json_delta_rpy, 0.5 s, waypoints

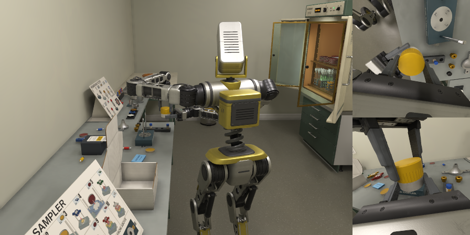R 440 242 137, -8 100 0, 100 8 0, 57. L 441 240 175, 0 -1 -100, 63 77 -1, 61. Base. Camera -1305 648 687, 92 -25 -30, -27 -96 -1

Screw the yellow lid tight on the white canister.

{"right": {"position": {"x": 0.3, "y": -1.2, "z": 0.5}, "rotation": {"roll": -0.3, "pitch": -0.2, "yaw": 0.3}, "grip": 0.43}, "left": {"position": {"x": -0.1, "y": 0.4, "z": 0.3}, "rotation": {"roll": 0.4, "pitch": -0.3, "yaw": -61.5}, "grip": 0.46}, "base": {"forward": 0.2, "left": -0.2, "turn_left": 0.0}}
